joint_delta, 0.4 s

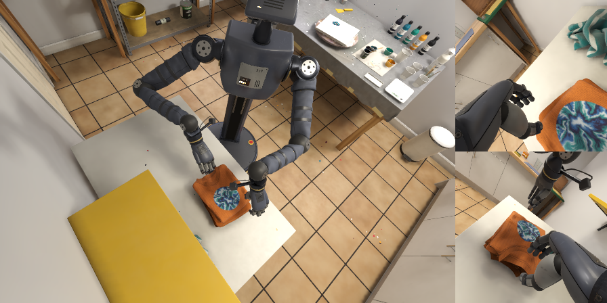R joints 42 52 -53 123 52 -58 19, 485 -125 150, 11 10 -99, 73 67 15, 44, tips 15 17 125, 21 76 126, 4 77 125, -12 77 122, -28 79 109. L joints 57 11 -49 78 20 -102 71, 635 90 147, -12 -9 -99, -84 -52 15, 44, tips 15 -17 125, 21 -76 125, 4 -76 125, -12 -77 122, -27 -79 109. Torso joints 706. Base. Camera 862 -96 1040, -46 6 -89, -14 98 13

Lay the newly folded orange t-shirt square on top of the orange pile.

R480510504517478517518499t500500500i500500500m500499500l500500500 L554484458414555472631499t500500500i500500500l500500500 B500500500
